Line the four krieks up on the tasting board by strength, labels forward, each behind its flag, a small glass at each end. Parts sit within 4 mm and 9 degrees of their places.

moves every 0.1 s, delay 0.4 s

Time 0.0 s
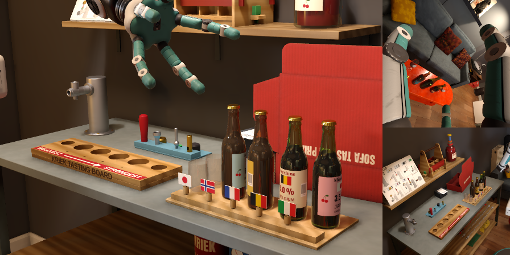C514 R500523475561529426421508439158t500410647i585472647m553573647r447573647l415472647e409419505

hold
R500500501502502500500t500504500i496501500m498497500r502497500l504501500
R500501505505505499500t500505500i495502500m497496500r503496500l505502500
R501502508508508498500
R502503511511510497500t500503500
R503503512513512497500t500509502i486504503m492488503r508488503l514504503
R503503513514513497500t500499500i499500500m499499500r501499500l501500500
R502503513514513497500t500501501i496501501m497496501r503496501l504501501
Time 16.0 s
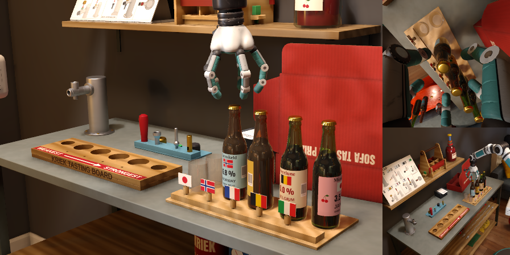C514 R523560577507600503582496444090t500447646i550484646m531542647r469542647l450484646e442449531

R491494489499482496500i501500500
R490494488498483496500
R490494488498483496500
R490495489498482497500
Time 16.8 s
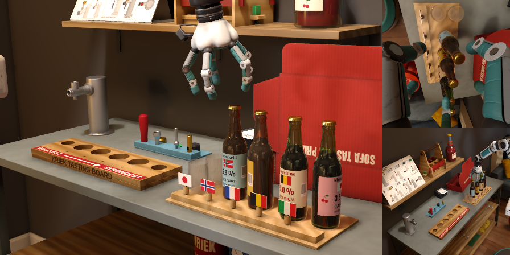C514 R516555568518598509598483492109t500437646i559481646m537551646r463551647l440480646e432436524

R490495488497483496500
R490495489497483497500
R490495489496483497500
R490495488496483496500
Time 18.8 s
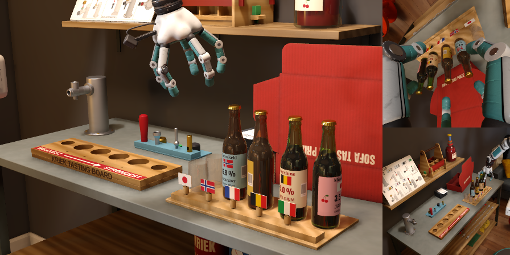C514 R499548548529595512560473575109t500437646i559481646m537551646r463551647l440480646e412421510

R500520499e501520500
R499526499e503522501
R499524499e502522501
R499522499e501521500
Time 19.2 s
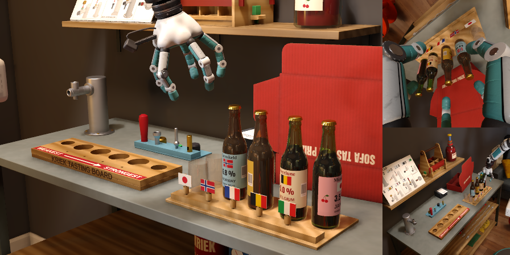C514 R499551548529595512560473575109t500437646i559481646m537551646r463551647l440480646e412423510

R500518499e499520499
R499519499e499521499
R499520499e500522500
R499521499e500521500
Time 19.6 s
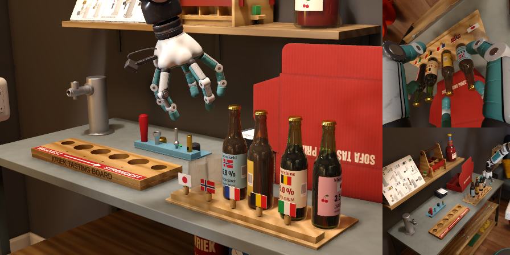C514 R499562548529595512560473575109t500437646i559481646m537551646r463551647l440480646e413432510

R500520499e500521500
R500520499e500521500
R499519499e500521500
R499519500e500520500
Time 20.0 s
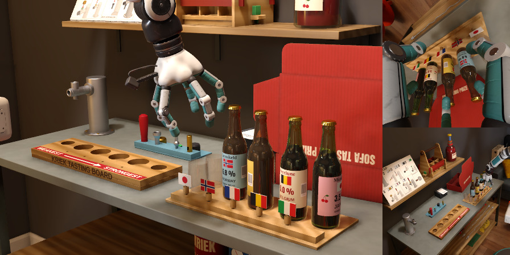C514 R499571548529595512560473575109t500437646i559481646m537551646r463551647l440480646e413441510

R499519500e500520500
R500516499e498519499
R500509499e496515498
hold
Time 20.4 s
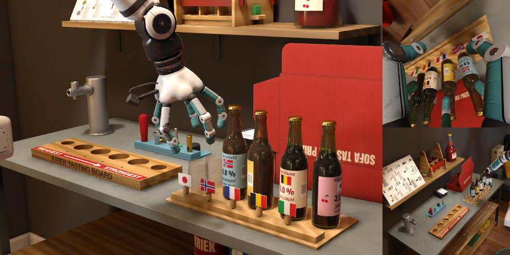C514 R499579548529595512560473575109t500437646i559481646m537551646r463551647l440480646e413450510

hold
hold
hold
R499500499
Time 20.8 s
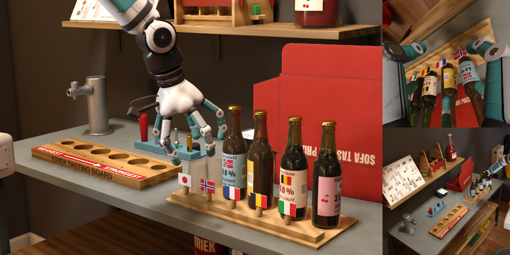C514 R499585548529595512560472575109t500437646i559481646m537551646r463551647l440480646e412458510

Rt500499500i502499500r499501500l498500501
Rt500493501i512496500m504505501r496505501l487496501
Rt500484502i527491498m509513502r491513502l472491497
Rt500480502i540487490m514519501r487518501l461487490
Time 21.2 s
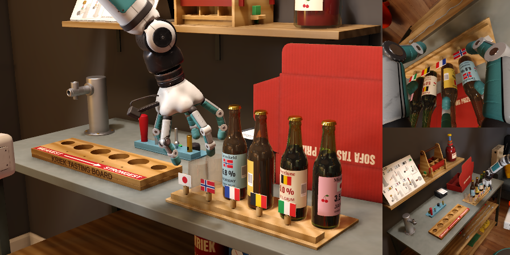C514 R499585548529595512560473575109t500437646i559481646m537551646r463551647l440480646e412458510

Rt500482500i538488486r489515500l464488486
Rt500489499i528491486m508510498r492510498l473491486
Rt500492498i516495489l485495490
Rt500496499l492498494
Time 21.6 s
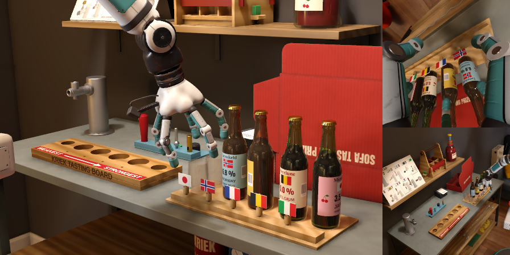C514 R499585548529595512560473575130t500426648i576475647m543559648r457559648l422475646e412458510

Rt500498499l497499497
R499500503501501500500t500504500m498498500r502498500
R499501511502504501500t500508500m496495500r504495500
R500502519503508501500t500511500m494493500r506493500
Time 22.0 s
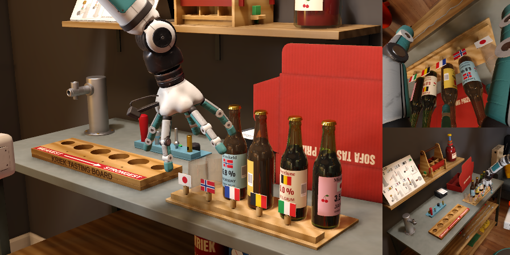C514 R499585548529595512560473575158t500410647i610464631m553572647r447572647l389464631e412458510

R500502521505512501500t500511500m494492500r506492500
R500502519506515502500t500509500m494492500r506492500
R499502517507517502500t500506500m494491500r506491500
R500502516507518502500t500505500m494491500r506491500
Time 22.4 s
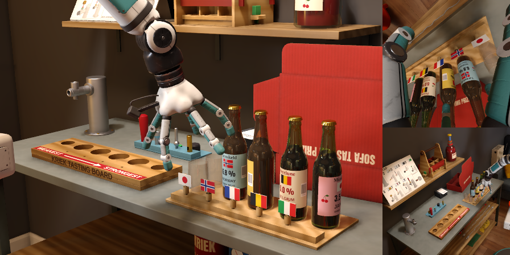C514 R499586551528595512563472572154t500415647i612464630m550568647r450568647l390464632e412458510

R500502516507518503500t500505500m494491500r507491500
R500502516507518503500t500506500m493491500r507491500
R500502516507518502500t500507500m493491500r507491500
R500502515507517502500t500508500m493491500r507491500
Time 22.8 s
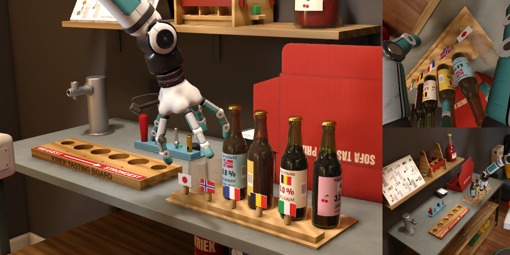C514 R499587560529595514578468553130t500426647i612464629m543558647r457558647l391464633e414460514

R500503515508517503500t500508500m493491500r507491500
R500503516508518503500t500508500m493491500r507490500
R501504516507518503500t500508500m493490500r507490500
R501504515507517503500t500508500m494491500r504495500
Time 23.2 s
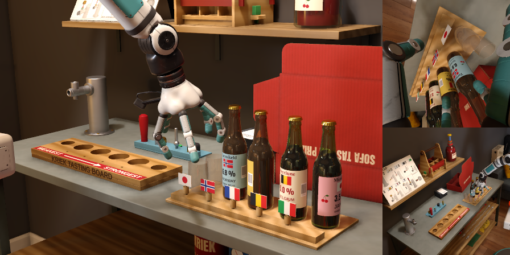C514 R499588567529594515591468527107t500434647i612464629m535548647r465548647l391464633e416461517

R500504515507517504500t500509500m497495500r503496500
R500504515507517504500t500510500m498497500r502497500
R501505514507517504500t500511500
R501506513507517503500t500503499m498497499r502497499
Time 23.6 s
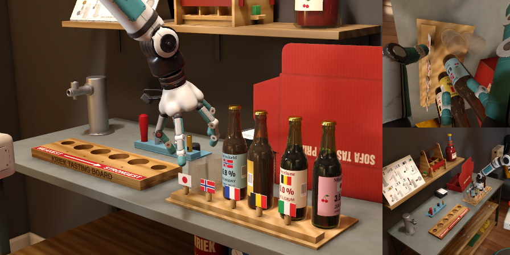C514 R500590574529594518596471499083t500443647i612464629m527538647r473537647l391464633e418463520

R501508513507517503500t500502500m499500500r501499500
R500510512506515503500t500503500
R500512509504510502500t500506499m498498499r502497499l497499497
R500511506502505501500t500501500m501500500r499500500l496499497
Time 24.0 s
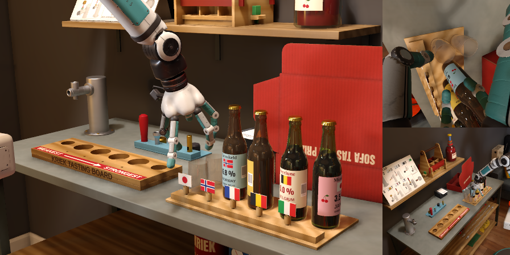C514 R500592581528594520593478472069t500455647i612464629m525533647r476534647l391464633e420465524

R500506502501502501500t500501500m501500500l497499498
Rr499501500l496499496
Rl498499498
hold
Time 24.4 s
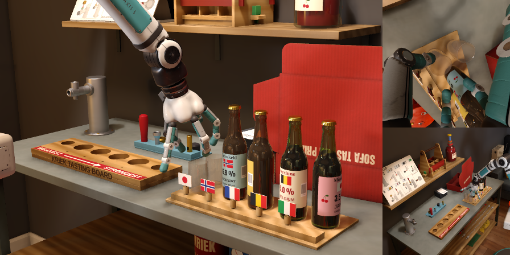C514 R500597585528594521587484454064t500459646i612464629m523532646r477532646l391464633e423468527

hold
R500506500l499500499
R501514501
R501520501
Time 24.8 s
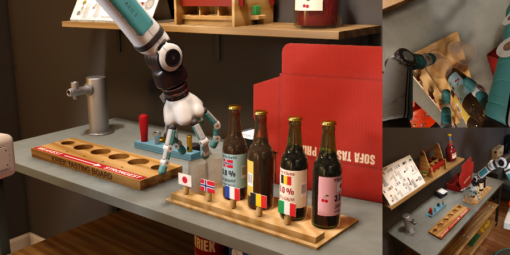C514 R500598586528594521587485453065t500459647i612464629m524533647r476533646l388464630e424469528

R500522500t500502500m499499500r501499500
R499520499t500505500m497496500r503497500
R499515499t500505500
R499507499t500505500m497496500r503497500
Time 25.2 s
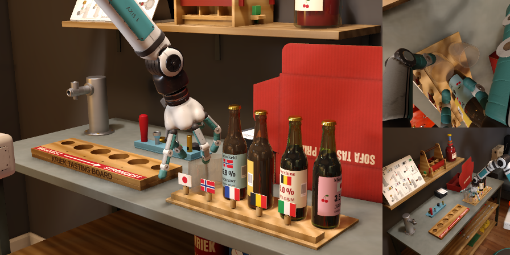C514 R501602586528594521587485453065t500459647i612464629m524533647r476533646l387463629e425471529

R499502499t500505500m497496500r502496500
Rt500505500m497496500r502496500
Rt500505500m497496500r502496500
Rt500505500m497496500r503497500
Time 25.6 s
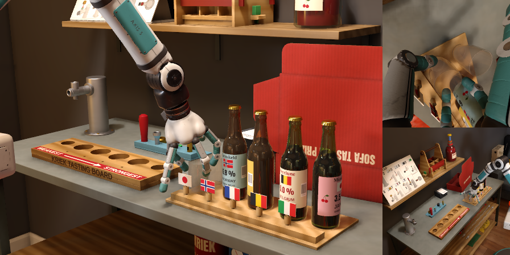C514 R501610587528594521587485453058t500464647i612464629m522530647r478530646l387463629e429475532

Rt500501500m499500500r503497500
Rt500503499m498498499r501499500
Rt500508497i497501503m495494497r503495498l504501503
R499498499t500513494i494502505m492490495r506492496l506502505
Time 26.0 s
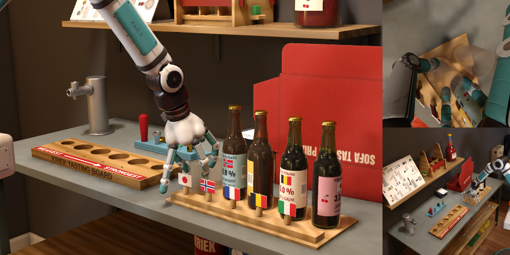C514 R501610587528594521587485453048t500469647i612464629m519526647r480527646l387463629e429475532

R498489499t500514494m492489495r507490495l506502505
R496479501i494502505r507490495l506502505
R487475509501499500500i494502505m493489495l506502505
R478478517500498500500i494502505l506502505
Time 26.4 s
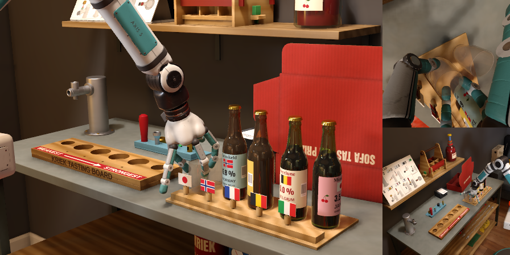C514 R501610587528594521587485453046t500470647i611464630m519526647r481526647l389464631e429475532

R469484527500496500500i494502504l506502504
R464489534500493500500i494502504l506502504
R462493537500491500500i494502504l507502504
R463495537500490500500i493502504l507502504
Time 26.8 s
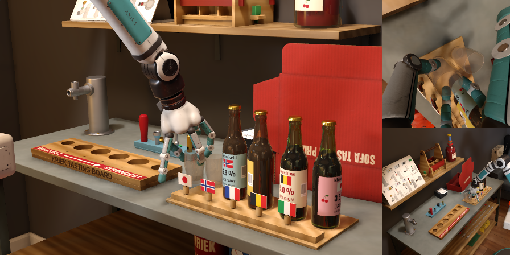C514 R497603589528593522587485453045t500471646i604466637m518525646r481525646l396466637e425472531

R463495538500490501500
R463495538500490501500l505502503
R462496537500489501500i497501501l504501502
R462497537500489501500
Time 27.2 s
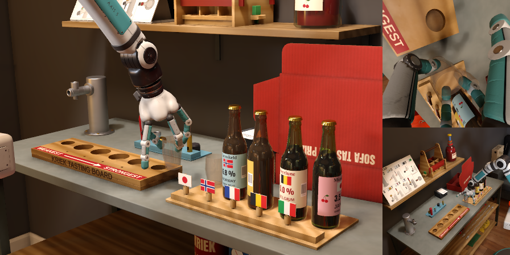C514 R482599603526594524592485463045t500471646i597468641m518525646r482525646l403469641e417469534

R463497537500490500500i497501501l502501501
R463497537500490500500
R463497538501489501500
R463497537501489501500
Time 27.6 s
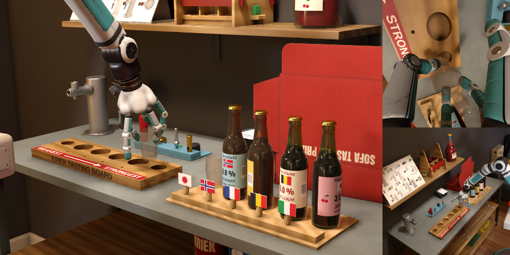C514 R465597620521594527596485478045t500471646i592470644m518525646r482525646l409470644e411469540

R463498537500490501500
R463497537500490500500
R463498537500490500500
R463498536500490501500
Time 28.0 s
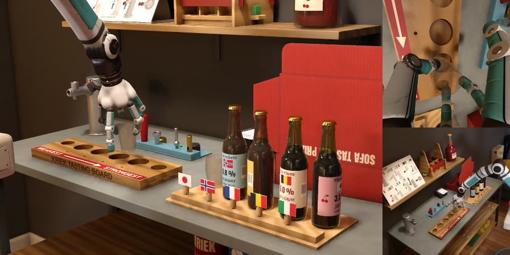C514 R449597636516594530599485493045t500471646i590471645m518525646r482525646l410471645e406471546

R463498536500490501500
R463498537500489500500
R462498537500489500500
R463499537501490501500
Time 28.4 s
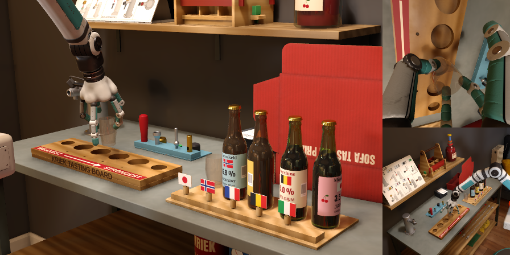C514 R433596653512594531599485507045t500471646i590471645m518525646r482525646l410471645e400476554

R463499537501491501500
R463500536500492500500
R464503535500493500500
R467507533501495500500
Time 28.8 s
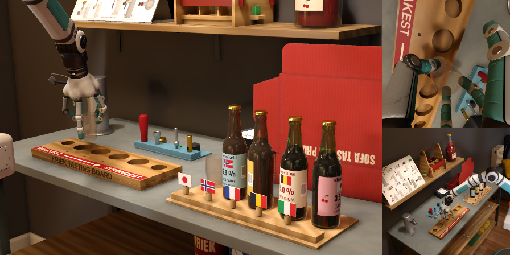C514 R416596669506595532596486523045t500471646i590471645m518525646r482525646l410471645e395482562

R476510524501497500500
R485511513
R495507504
R499501500
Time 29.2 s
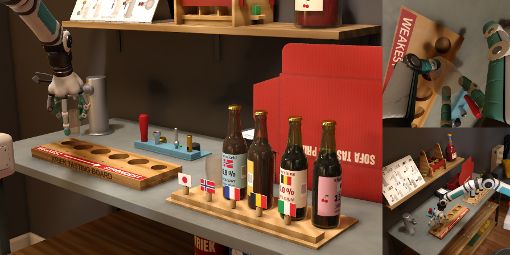C514 R400598684503595532593486533045t500471646i590471645m518525646r482525646l410471645e389493571

hold
hold
hold
hold
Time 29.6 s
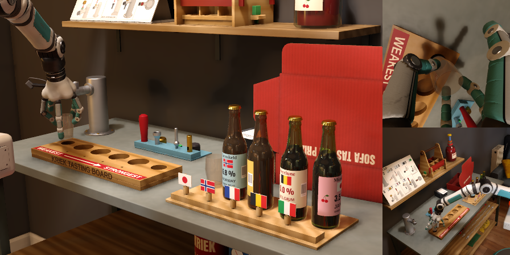C514 R394602690502595532593486535045t500471646i590471645m518525646r482525646l410471645e386502576

hold
R501498498
hold
R501498498
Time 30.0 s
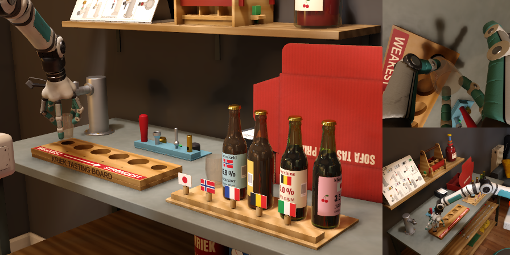C514 R394602690502595532593486535045t500471646i590471645m518525646r482525646l410471645e386502576

hold
hold
R500502500
R501505500
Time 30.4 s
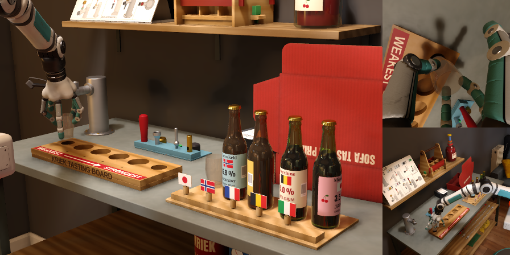C514 R394602690502595532593486535045t500471646i590471645m518525646r482525646l410471645e386502576

R501509500
R500510499
R500512498
R500511498
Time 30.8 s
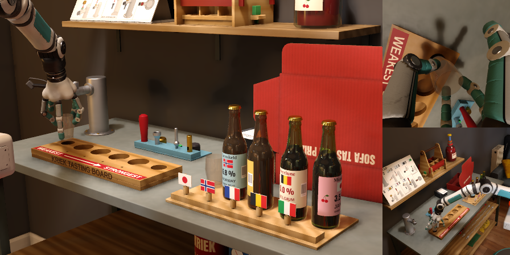C514 R394603690502595532593486535045t500471646i590471645m518525646r482525646l410471645e386502576

hold
R500500499
Rm492491495r506489495l501500500
hold
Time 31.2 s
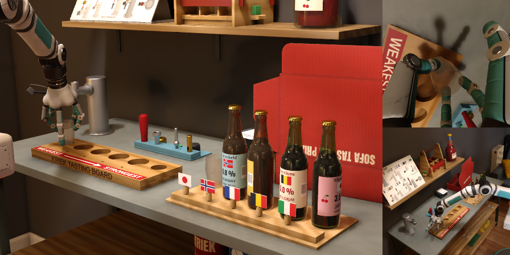C514 R395608690502595532593486535045t500471646i590471645m518525646r482525646l410471645e386505577

Rt500510496m494493497r505492497
Rt500503499m499497499r502498499l499500500
R500498499t500499500m501500500r501501500
Rm501500500r500501500
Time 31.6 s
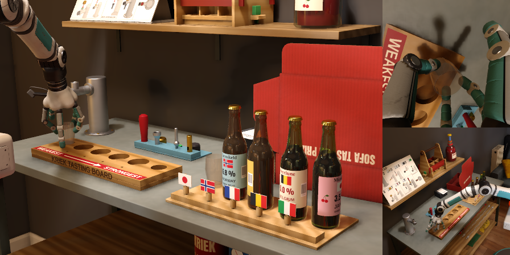C514 R395609690502595532593486535045t500471646i590471645m518525646r481525646l411471645e386506577

Rt500499500m501501500
Rr499501500
Rt500497500m502502500r498502500
Rt500493500i508498496m504505500r496506500l493497496
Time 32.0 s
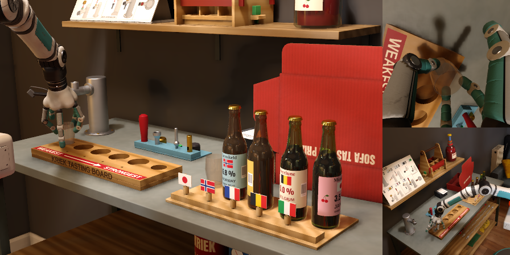C514 R395609690502595532593486535047t500469647i590471645m519526647r481526646l410471645e386506578

Ri513496493l487496492
R501498498t500495500i513496492m502504500r498503500l484495489
Ri513496491l485495489
R501496499i511496491l489496492
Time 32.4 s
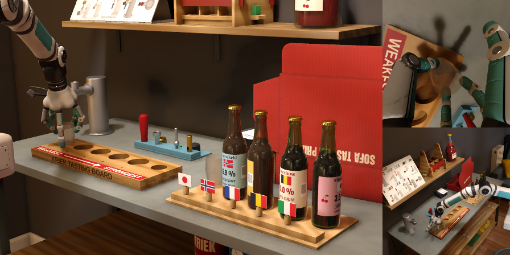C514 R394609690502595532593486535051t500467647i590471645m520527647r480528647l410471645e386506578

R500486499
R501475498t500502500i506498495m499498500r501499500l496498496
R503470494t500506500m497495500r503496500
R507472489t500509500m495493500r505493500
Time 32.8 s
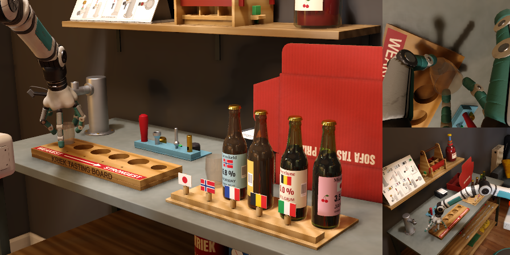C514 R395609690502595532593486535062t500461647i605466636m523531647r477532647l393466634e386506577

R516478479500499500500t500511500m494491500r506491500
R526485469500498499500t500511500m493490500r507490500
R532491461500497498500t500511500m493490500r507490500l499500500
R533495458499497497500t500506500m496495500r504494500
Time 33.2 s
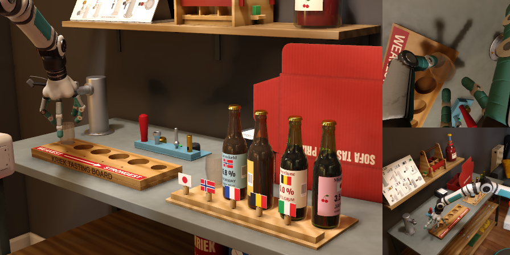C514 R395599689502595533593486535056t500465647i612463629m521529647r478530647l388463630e386501575

R534499457499497496500t500505500m496495500r503495500
R535500457500496496500t500503499m498498499r502498499
R535500457500496495500t500507497i497501503m496495497r504495497l503501503
R534499457499496494500t500501499i501500500m499498499r501499499l500501500
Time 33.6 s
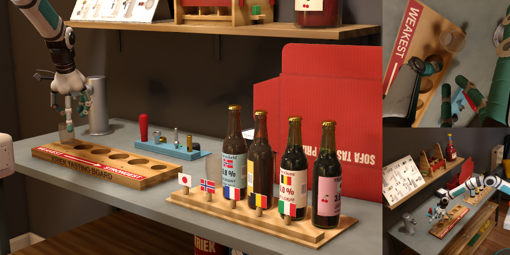C514 R407594676503594533591484538030t500478647i613463629m514519647r486520647l387463629e390488567

R533500457499496495500t500499500m500500501r501499500
R534500458499496495500m501501501l499500499
R535501458498496495500t500498501r500500501l497499497
R535501458497496496500
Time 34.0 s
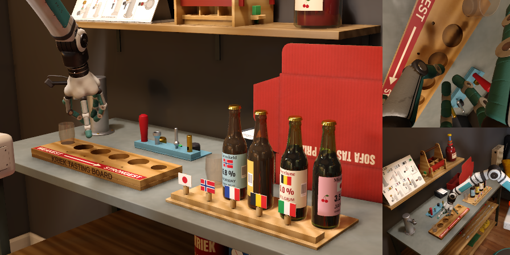C514 R422594659508594533587478543019t500484645i612464630m510515646r489515645l388463630e395478557

R534501457497496496500
R534500457497496496500l498499498
R534501457496496496500
R534501458496496496500
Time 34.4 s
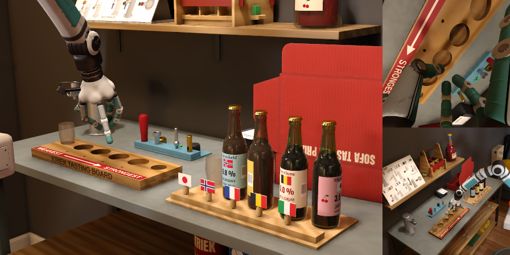C514 R437595641512594532583473549021t500481646i612464630m511515646r489515646l389464631e400471549

R534502458496496496500l500500499
R535502458496496496500
R535502457494496498500
R535502457493495501500l497499497
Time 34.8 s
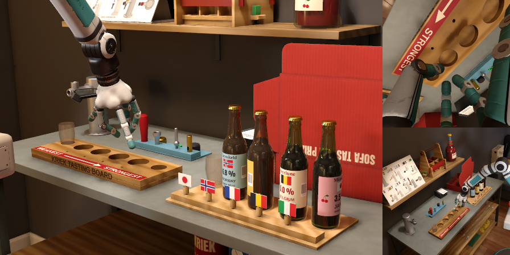C514 R451595623515595529578471555022t500481646i612464630m511515646r489515646l387464629e404467541

R535502459491495503500l496499496
R535504459490495505500l496499496
R535505459489496506500l496499496
R534505459489496507500
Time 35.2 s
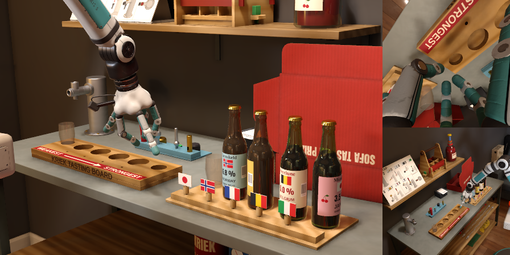C514 R467596606517596523573472562022t500481646i612464630m511515646r489515646l391465633e410465535

R533508460490497507500l496498496
R530511463492498506500
R522514473495499504500
R513513484498499502500
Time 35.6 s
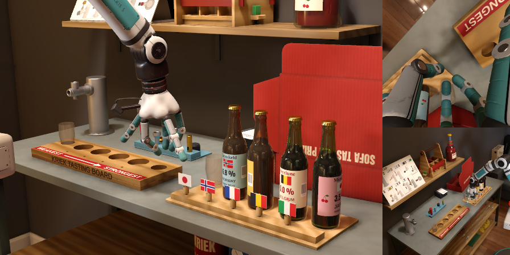C514 R482599588508599510570487571022t500481646i612464630m511515646r489515646l390465632e418468531

R505508493l499500499
hold
hold
hold
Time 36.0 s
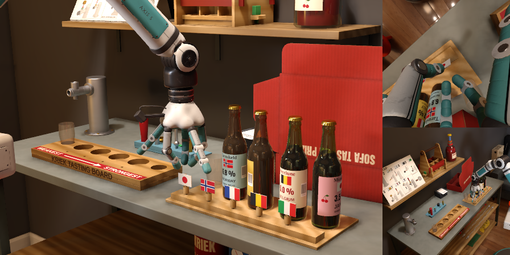C514 R493604575500600500568500573022t500481646i612464630m511515646r489515646l388463630e429474530

Rl498499498
hold
R499500500
Rl499500499
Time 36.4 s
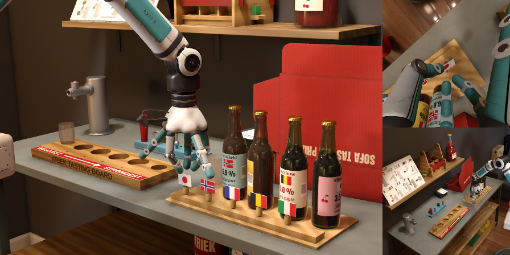C514 R494605574500600500568500574022t500481646i612464630m511515646r489515646l389464631e431475530

hold
hold
R499507499
R498515499
